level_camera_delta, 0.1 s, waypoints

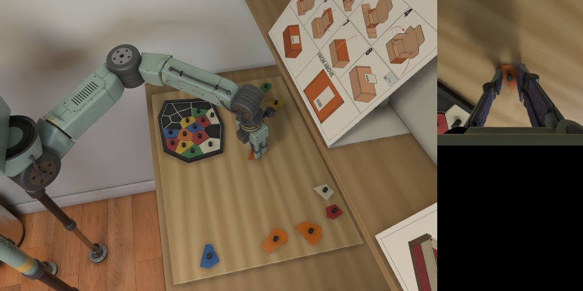R 118 817 612, 19 97 14, 61 0 -79, 26. Base. Camera 859, 0 80 61, 100 0 0

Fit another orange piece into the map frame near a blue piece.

R500502501500500500482 B500500500
